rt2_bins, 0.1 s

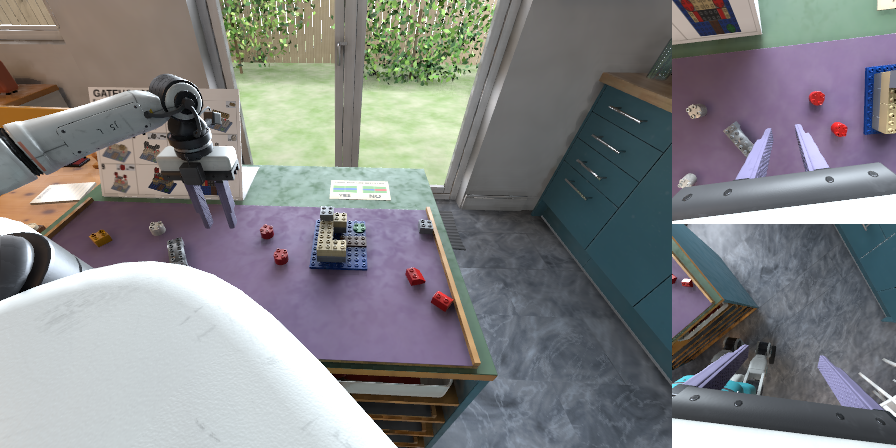R 361 -270 347, 0 0 -100, 0 -100 0, 128. L 260 588 94, 1 0 -100, 74 -67 0, 41. Base. Head 48 41. Camera 127 63 502, 51 56 -66, 74 -67 0

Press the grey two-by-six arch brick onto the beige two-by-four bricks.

0 128 128 128 128 128 128 0 110 137 124 127 128 155 173 128 128 128 128 128
